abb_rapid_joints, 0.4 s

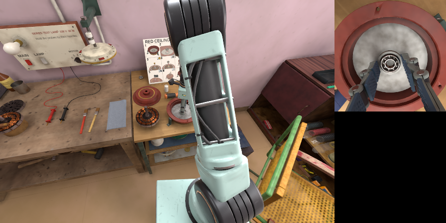R joints -22 37 -25 107 21 42 91, 503 20 58, -2 -1 -100, 96 -27 -1, 43. Torso joints 419. Base. Camera -4 132 670, 62 -2 -78, -4 -100 0
MoveAbsJ [-22.0,37.2,-24.5,106.7,21.3,41.7,91.4], vmax, fine, tool0;
g_MoveTo 42.8;
Set_torso [419.4];
Set_base [0.0,0.0,0.0];

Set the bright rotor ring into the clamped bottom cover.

MoveAbsJ [-22.3,36.4,-24.9,106.8,20.9,42.4,91.7], vmax, fine, tool0;
g_MoveTo 44.8;
Set_base [-0.1,0.1,0.0];
